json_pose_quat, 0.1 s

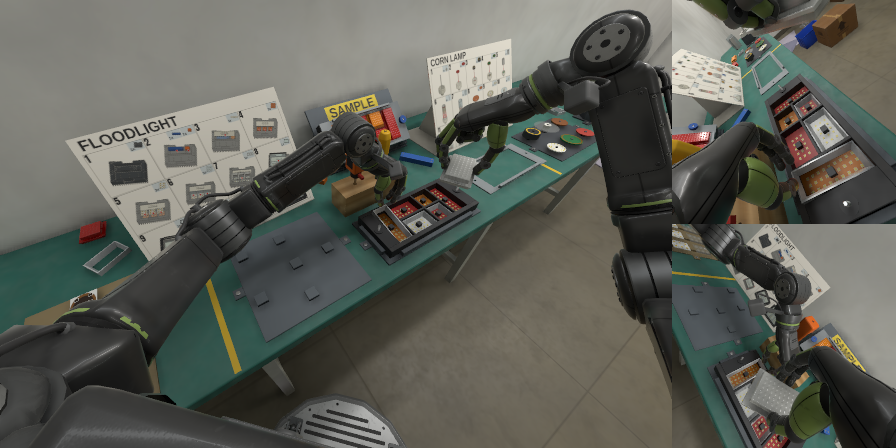R 550 -131 220, 0 0 -100, 29 96 0, 41, tips 14 18 124, 24 73 126, 6 75 125, -10 43 56, -22 42 51. L 592 -8 68, -2 0 -100, -71 71 2, 17, tips 15 -30 125, 24 -62 126, 6 -62 126, -10 -40 66, -21 -39 60. Base. Head 12 48. Camera 101 16 507, 65 14 -75, 21 -98 0
{"right": {"position": [0.550, -0.131, 0.220], "rotation": [0.002, 0.149, 0.989, 0.002], "gripper": 0.041, "thumb": [0.014, 0.018, 0.124], "index": [0.024, 0.073, 0.126], "middle": [0.006, 0.075, 0.125], "ring": [-0.010, 0.043, 0.056], "little": [-0.022, 0.042, 0.051]}, "left": {"position": [0.592, -0.008, 0.068], "rotation": [0.011, 0.383, -0.924, -0.004], "gripper": 0.017, "thumb": [0.015, -0.030, 0.125], "index": [0.024, -0.062, 0.126], "middle": [0.006, -0.062, 0.126], "ring": [-0.010, -0.040, 0.066], "little": [-0.021, -0.039, 0.060]}, "base": [0.000, 0.000, 0.000], "head": [0.210, 0.839]}

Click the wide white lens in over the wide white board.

{"right": {"rotation": [0.002, 0.149, 0.989, 0.001], "gripper": 0.026, "thumb": [0.015, 0.030, 0.122], "index": [0.023, 0.068, 0.124], "middle": [0.006, 0.066, 0.123], "ring": [-0.010, 0.042, 0.056]}, "left": {"position": [0.597, -0.006, 0.062], "rotation": [0.005, 0.384, -0.923, -0.002], "gripper": 0.015, "thumb": [0.015, -0.031, 0.124], "index": [0.024, -0.061, 0.125], "middle": [0.006, -0.061, 0.126]}}
